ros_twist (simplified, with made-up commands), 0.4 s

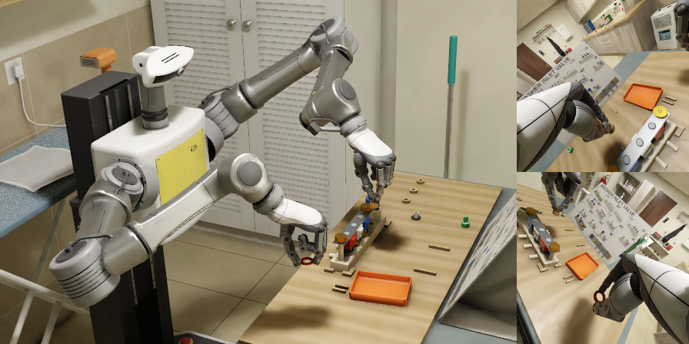R 599 -274 140, 4 2 -100, 90 44 4, 11, tips 15 30 134, 17 68 136, 7 47 74, -11 45 66. L 637 1 163, 7 -2 -100, -95 32 -7, 0, tips 17 -44 134, 18 -58 135, 7 -49 68, -11 -46 60. Base. Camera 1183 -1477 954, -45 79 -42, 88 47 -6

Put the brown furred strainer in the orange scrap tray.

right_twist: {linear: {x: 0.000, y: 0.000, z: 0.000}, angular: {x: 0.00, y: 0.00, z: 0.00}}
right_gripper: {position: 0.000}
right_thumb: {thumb_x: 0.000, thumb_y: 0.000, thumb_z: 0.000}
right_index: {index_x: 0.000, index_y: 0.000, index_z: 0.000}
right_middle: {middle_x: 0.000, middle_y: 0.000, middle_z: 0.000}
right_ring: {ring_x: 0.000, ring_y: 0.000, ring_z: 0.000}
left_twist: {linear: {x: 0.064, y: -0.184, z: -0.055}, angular: {x: 0.00, y: 0.00, z: -0.31}}
left_gripper: {position: 0.000}
left_thumb: {thumb_x: 0.000, thumb_y: 0.000, thumb_z: 0.000}
left_index: {index_x: 0.000, index_y: 0.000, index_z: 0.000}
left_middle: {middle_x: 0.000, middle_y: 0.000, middle_z: 0.000}
left_ring: {ring_x: 0.000, ring_y: 0.000, ring_z: 0.000}
cmd_vel: {linear: {x: 0.000, y: 0.000}, angular: {z: 0.000}}
